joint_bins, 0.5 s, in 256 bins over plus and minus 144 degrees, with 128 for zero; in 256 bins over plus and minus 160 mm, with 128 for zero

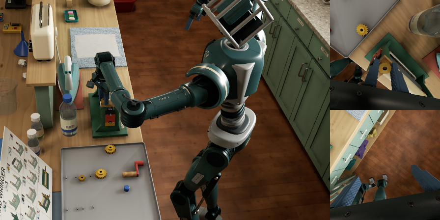R joints 135 74 -106 129 -75 94 -126, 356 -289 1193, 26 1 -96, 0 -100 -1, 110. L joints 85 65 -78 103 -91 97 -69, 448 335 1063, 0 0 -100, 96 -29 0, 24. Torso joints 469. Base. Camera -415 1521 2286, 33 -68 -65, -86 -50 9

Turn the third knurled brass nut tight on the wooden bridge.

128 128 128 128 128 128 128 255 127 128 129 128 128 128 72 34 128 128 128 128
